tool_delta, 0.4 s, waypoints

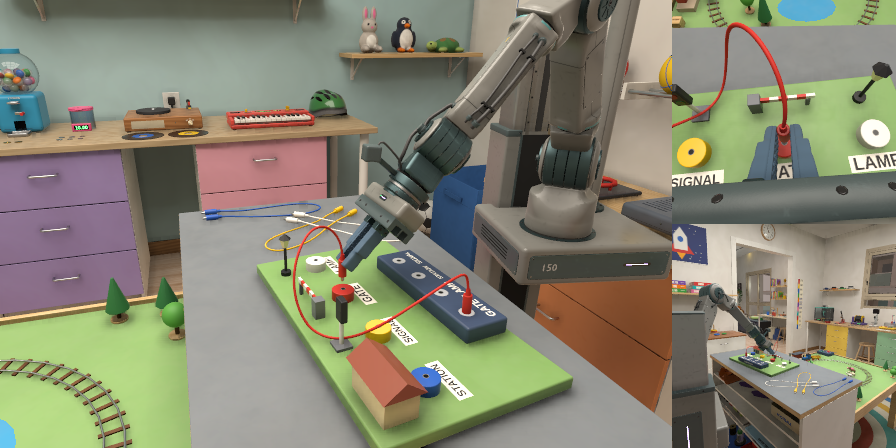R 19 320 662, -64 73 -24, -38 -3 92, 12. Base. Camera 1187, 0 37 93, 100 0 0

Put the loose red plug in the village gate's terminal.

R493500507501500501489 B500500500
